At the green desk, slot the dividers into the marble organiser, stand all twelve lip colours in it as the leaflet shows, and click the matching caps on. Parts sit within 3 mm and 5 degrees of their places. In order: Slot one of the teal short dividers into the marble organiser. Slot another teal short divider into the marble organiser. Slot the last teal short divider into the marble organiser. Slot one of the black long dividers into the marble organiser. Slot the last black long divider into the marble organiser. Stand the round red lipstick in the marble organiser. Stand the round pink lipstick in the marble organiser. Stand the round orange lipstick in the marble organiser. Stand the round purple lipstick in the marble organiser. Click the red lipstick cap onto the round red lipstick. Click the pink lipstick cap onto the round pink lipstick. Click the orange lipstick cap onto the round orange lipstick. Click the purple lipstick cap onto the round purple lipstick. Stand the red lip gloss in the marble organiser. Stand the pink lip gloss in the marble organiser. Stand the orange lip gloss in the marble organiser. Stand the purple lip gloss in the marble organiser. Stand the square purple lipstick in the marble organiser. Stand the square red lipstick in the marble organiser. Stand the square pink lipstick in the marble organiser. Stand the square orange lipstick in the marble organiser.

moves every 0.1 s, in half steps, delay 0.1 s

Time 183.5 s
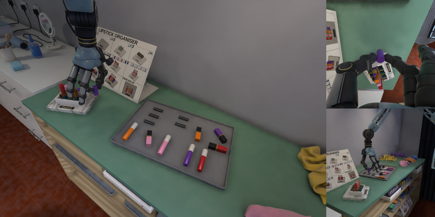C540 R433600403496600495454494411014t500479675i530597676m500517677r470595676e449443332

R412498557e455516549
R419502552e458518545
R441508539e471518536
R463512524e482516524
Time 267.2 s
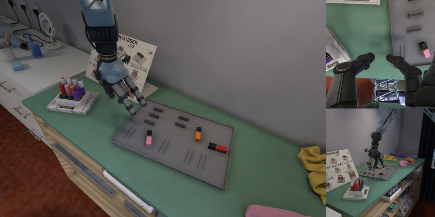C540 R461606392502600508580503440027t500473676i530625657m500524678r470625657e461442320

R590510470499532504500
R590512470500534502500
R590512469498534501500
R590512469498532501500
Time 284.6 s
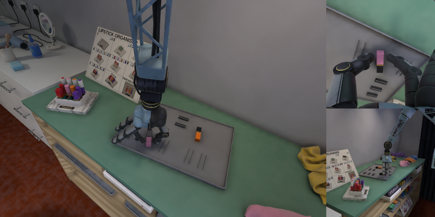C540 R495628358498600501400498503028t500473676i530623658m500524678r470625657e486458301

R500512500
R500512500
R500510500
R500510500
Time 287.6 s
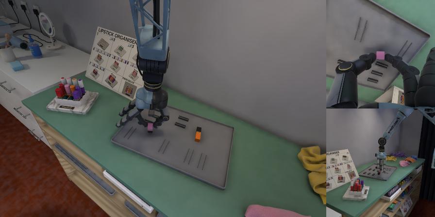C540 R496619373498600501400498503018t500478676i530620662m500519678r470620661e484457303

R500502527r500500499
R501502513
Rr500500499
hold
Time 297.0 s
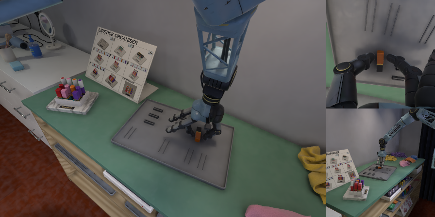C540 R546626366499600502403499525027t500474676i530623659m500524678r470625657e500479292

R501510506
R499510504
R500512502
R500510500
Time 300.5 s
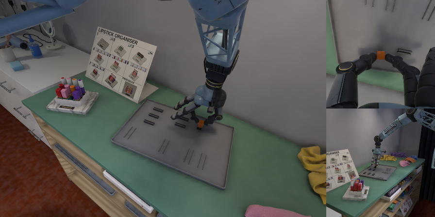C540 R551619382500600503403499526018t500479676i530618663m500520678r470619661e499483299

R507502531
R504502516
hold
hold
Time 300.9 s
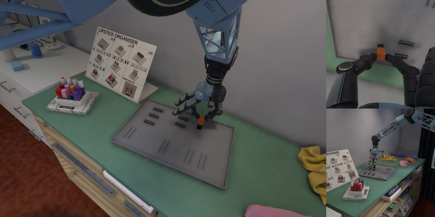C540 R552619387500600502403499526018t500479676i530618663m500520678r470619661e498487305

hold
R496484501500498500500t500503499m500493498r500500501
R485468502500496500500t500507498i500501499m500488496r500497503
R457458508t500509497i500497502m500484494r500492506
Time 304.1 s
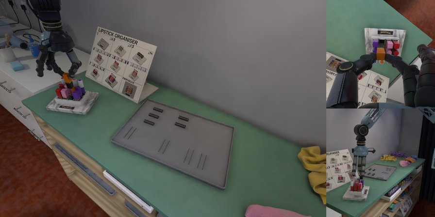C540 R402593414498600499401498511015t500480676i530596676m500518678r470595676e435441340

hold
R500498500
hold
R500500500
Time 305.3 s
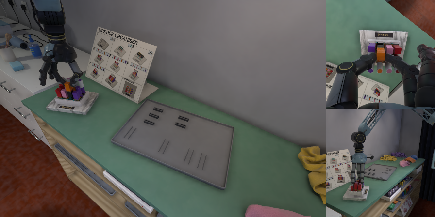C540 R401606415497600493401497511015t500480676i530596676m500518678r470595676e436450349

R500520500
R502518499
R500512498
R500504500
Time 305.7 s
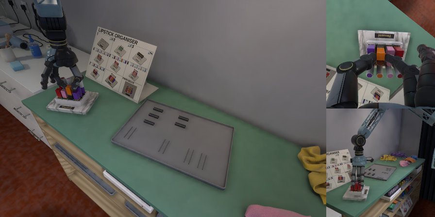C540 R401610415497600494401498511015t500480676i530596676m500518678r470595676e436453351

hold
hold
Rt500507498i500499500m500489496
Rt500502500m500496499
Rt500499500i500501500m500501500
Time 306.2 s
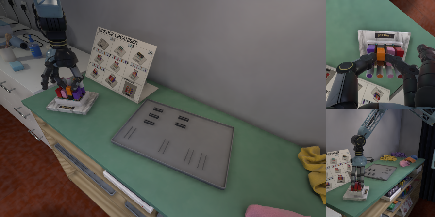C540 R401610415497600494401498511015t500480676i530595676m500518678r470595676e435453351

Ri500501500
Rt500499500
Rt500498500m500500499
Rt500496500m500502500
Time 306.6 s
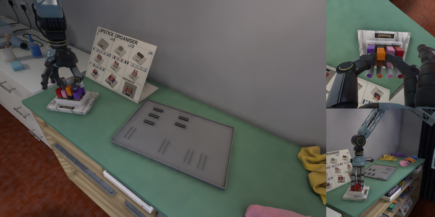C540 R401610415497600494401498511019t500479676i530596676m500521678r470595676e435453351

Rt500494500m500504500
Rm500503500
Rt500495500
R500498500
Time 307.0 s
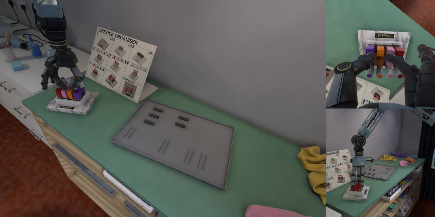C540 R401610415497600494401498511025t500475675i530596676m500523678r470595676e435453351

R500486500
R500468500t500500501i500505497r500505497
R500444498t500501500i500516491r500517491
R500428498i500517490r500517491
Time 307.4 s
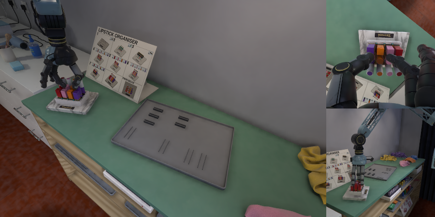C540 R401607415497600494401498511029t500472676i530597676m500524678r470596676e435451350

R500422500t500501500i500516490r500516490
R500426500i500514489r500512491
R500442500i500511491r500510492
R500460500r500508493
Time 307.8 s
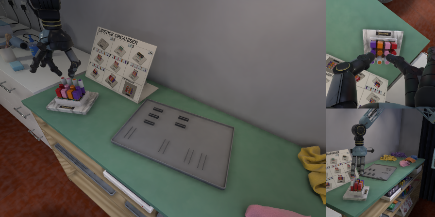C540 R401591415497600494401498511028t500473676i530617663m500524678r470616664e435442341

R500480502
Ri500502499r500503497
hold
hold
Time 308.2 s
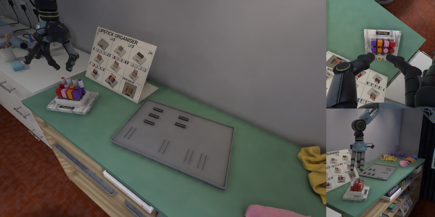C540 R401585415497600494401498511028t500473676i530624657m500524678r470624658e435439339

hold
hold
hold
hold
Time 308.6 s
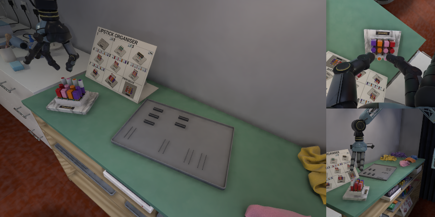C540 R401585415497600494401498511028t500473676i530625657m500524678r470624657e435439339

hold
hold
hold
hold
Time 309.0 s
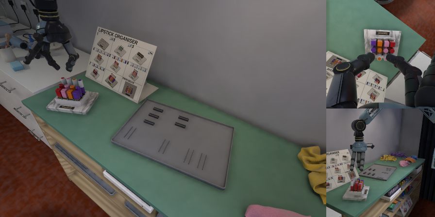C540 R401585415497600494401498511028t500473676i530625657m500524678r470624657e435439339

done
